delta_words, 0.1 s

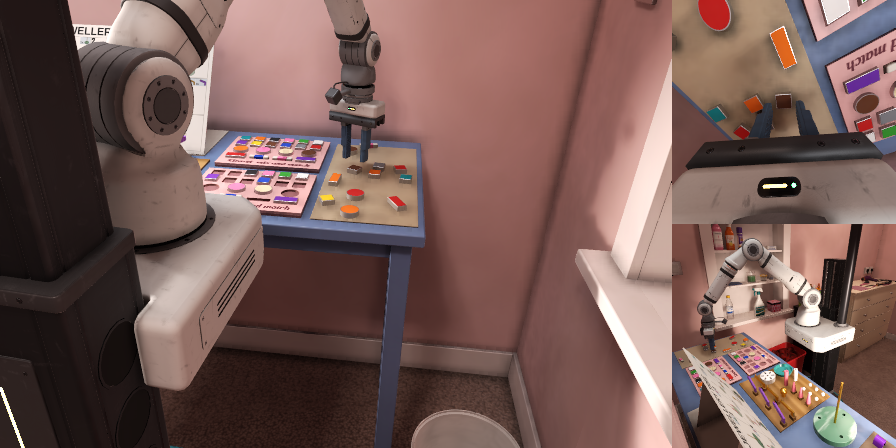R 52 403 1094, 0 100 -1, -86 0 52, 33. Base. Camera 1229, 1 47 88, 100 -2 0

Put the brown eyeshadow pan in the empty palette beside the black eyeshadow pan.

R down 5 tipaway 0 B500500500
